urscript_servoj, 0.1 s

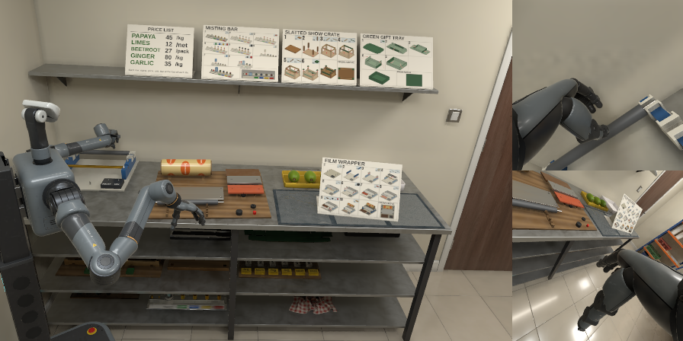R joints 1 65 1 138 48 -83 43, 489 -304 187, 0 -1 -100, 100 -1 0, 96, tips 17 -13 122, 29 106 123, 6 107 125, -18 107 121. L joints 11 69 -6 70 20 -51 62, 562 761 149, 19 30 -94, -52 -78 -35, 36, tips 17 -21 124, 26 -73 125, 6 -73 125, -15 -73 121. Torso joints 677. Base. Camera -168 -1588 1131, 56 71 -43, 80 -59 6
servoj([0.0226, 1.1411, 0.0128, 2.4069, 0.8414, -1.4458, 0.7542]) # right
rq_move(0) # right
set_thumb([0.017, -0.013, 0.122]) # right
set_index([0.029, 0.106, 0.123]) # right
set_middle([0.006, 0.107, 0.125]) # right
set_ring([-0.018, 0.107, 0.121]) # right
servoj([0.1959, 1.1994, -0.1073, 1.2260, 0.3536, -0.8881, 1.0817]) # left
rq_move(160) # left
set_thumb([0.017, -0.021, 0.124]) # left
set_index([0.026, -0.073, 0.125]) # left
set_middle([0.006, -0.073, 0.125]) # left
set_ring([-0.015, -0.073, 0.121]) # left
set_torso([0.677])
set_base([0.000, 0.000, 0.0000])

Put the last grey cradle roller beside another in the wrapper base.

servoj([0.0200, 1.1402, 0.0148, 2.4079, 0.8419, -1.4454, 0.7536]) # right
servoj([0.3460, 1.1282, -0.2005, 1.2157, 0.2898, -0.9896, 1.1052]) # left
rq_move(161) # left
set_index([0.026, -0.073, 0.124]) # left
set_middle([0.006, -0.074, 0.125]) # left
set_base([0.000, 0.000, -0.0003])
